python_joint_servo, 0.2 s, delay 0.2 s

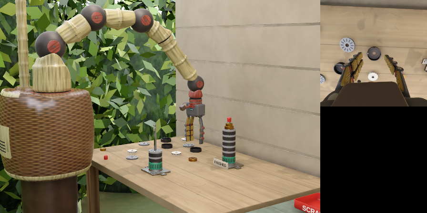R joints 8 58 24 61 0 38 -11, 731 -91 64, -1 0 -100, 6 -100 0, 74. Torso joints 446. Base. Camera -653 -1913 581, 54 83 -15, 84 -54 -1
arm.servo_j([0.132, 1.005, 0.423, 1.056, 0.005, 0.657, -0.196])
arm.gripper.move(0.074)
torso.move(0.446)
base.move(0.000, 0.000, 0.000)

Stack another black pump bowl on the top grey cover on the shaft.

arm.servo_j([0.134, 1.033, 0.421, 1.037, 0.004, 0.652, -0.232])
